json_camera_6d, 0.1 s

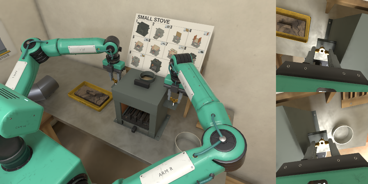R 178 34 840, 1 75 67, 89 31 -35, 39. L -126 -70 959, 0 74 67, 89 31 -33, 39. Camera 1581, -1 -74 -67
{"right": {"position": [0.178, 0.034, 0.840], "rotation": [0.463, -0.593, 0.659, 0.886, 0.306, -0.348], "gripper": 0.039}, "left": {"position": [-0.126, -0.070, 0.959], "rotation": [0.453, -0.597, 0.661, 0.891, 0.307, -0.333], "gripper": 0.039}}

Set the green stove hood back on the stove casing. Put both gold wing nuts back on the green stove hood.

{"right": {"position": [0.179, 0.042, 0.848], "rotation": [0.463, -0.593, 0.659, 0.887, 0.306, -0.347], "gripper": 0.029}, "left": {"position": [-0.126, -0.062, 0.966], "rotation": [0.453, -0.597, 0.661, 0.891, 0.307, -0.334], "gripper": 0.029}}
